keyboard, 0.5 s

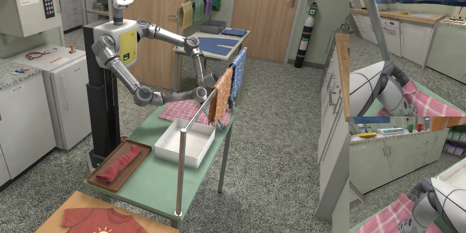R 316 991 1592, 46 84 29, 26 19 -95, 56, tips 13 15 134, 25 87 135, 7 87 135, -12 87 131. L 398 992 1783, 11 84 -54, -87 -18 -46, 55, tips 13 -15 134, 25 -86 136, 7 -87 135, -12 -87 132. Base. Camera 1847, 2 51 86, 100 -4 0

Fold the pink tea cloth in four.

R> d3 r4 s6 L> d6 r5 w1 x1
